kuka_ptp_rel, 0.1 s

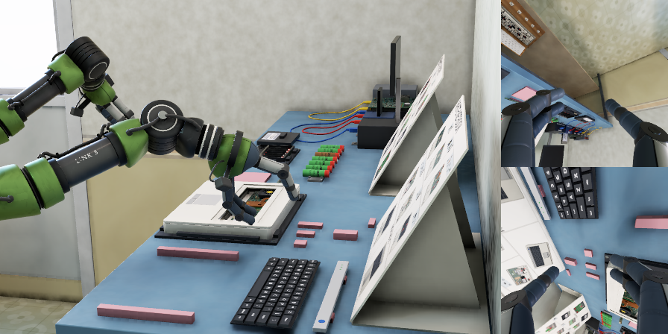R joints -12 -5 113 -40 -46 -119, 599 -174 96, 58 7 -81, -71 52 -47, 74, tips 0 -46 146, 12 45 147, -12 45 147. L joints 15 -14 134 -48 -90 -84, 415 419 137, 49 28 -83, -40 91 8, 59, tips 0 39 146, 12 -37 147, -12 -37 147. Torso joints 630. Base. Camera 222 -1399 503, 26 93 -26, 96 -28 -3

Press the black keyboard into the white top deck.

R: PTP_REL {A1 3.59, A2 1.43, A3 0.26, A4 5.55, A5 -4.18, A6 -7.67}
R: GRIP(74.2)
L: GRIP(59.5)
